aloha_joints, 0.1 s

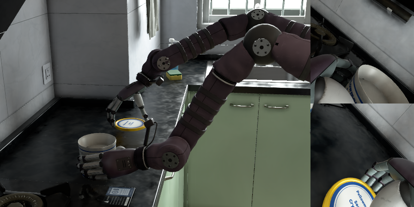R joints 21 59 29 67 -44 27 -7, 808 -245 39, 2 4 -100, 92 39 3, 112, tips 15 -23 138, 21 104 141, 4 104 141, -12 98 136, -27 99 121. L joints -20 69 -24 87 3 -47 80, 832 90 63, 66 -68 -31, -72 -70 -1, 100, tips 15 19 139, 21 -96 141, 4 -96 141, -12 -94 137, -28 -93 121. Torso joints 528. Camera 494 1206 611, 14 -94 -32, -99 -15 -1
[-0.347, 1.203, -0.412, 1.517, 0.049, -0.812, 1.388, 0.87, 0.015, 0.019, 0.139, 0.021, -0.096, 0.141, 0.004, -0.096, 0.141, -0.012, -0.094, 0.137, -0.028, -0.093, 0.121, 0.362, 1.038, 0.508, 1.173, -0.766, 0.470, -0.125, 0.98, 0.015, -0.023, 0.138, 0.021, 0.104, 0.141, 0.004, 0.104, 0.141, -0.012, 0.098, 0.136, -0.027, 0.099, 0.121, 0.528]

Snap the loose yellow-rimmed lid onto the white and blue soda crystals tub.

[-0.346, 1.203, -0.410, 1.518, 0.047, -0.812, 1.390, 0.74, 0.015, 0.003, 0.143, 0.020, -0.080, 0.141, 0.003, -0.088, 0.141, -0.012, -0.090, 0.137, -0.028, -0.093, 0.121, 0.280, 0.991, 0.488, 1.185, -0.771, 0.507, -0.040, 0.85, 0.015, -0.012, 0.142, 0.021, 0.097, 0.141, 0.004, 0.099, 0.140, -0.012, 0.098, 0.136, -0.027, 0.099, 0.121, 0.528]
